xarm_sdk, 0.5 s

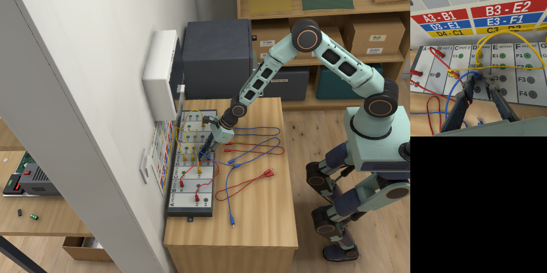R 687 40 833, 55 19 -81, 31 -95 -2, 25. Base. Camera 506 942 2005, 12 -65 -75, -99 -7 -10
arm.set_servo_cartesian([687.2, 39.9, 833.3, -178.8, -35.6, 17.4])
arm.set_gripper_position(154)
base.move(0.0, 0.0, 0.0)

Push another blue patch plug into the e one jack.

arm.set_servo_cartesian([679.3, 37.6, 872.7, -178.7, -35.4, 17.6])
arm.set_gripper_position(176)
base.move(0.0, 0.1, 0.0)
